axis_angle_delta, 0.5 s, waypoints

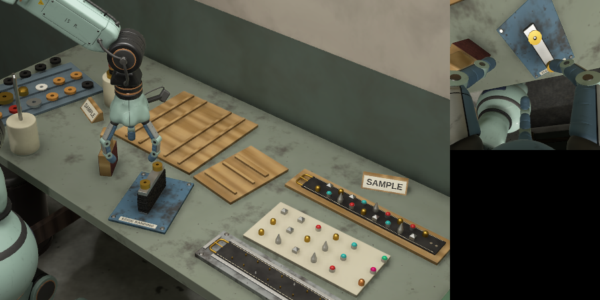R 210 -231 141, -1 0 -100, -72 -70 1, 88, tips 0 -58 147, 44 25 147, -42 24 147. Base. Camera -756 -1235 1133, 65 49 -58, 62 -78 2

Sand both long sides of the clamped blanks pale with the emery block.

position: 1.2 3.6 0.9; rotation: 0.02 0.00 1.00 21.5; gripper: 6.0; thumb: 0.0 2.0 0.0; index: -1.2 -0.7 0.0; middle: 1.0 -0.6 0.0
base: 0.0 0.0 0.0
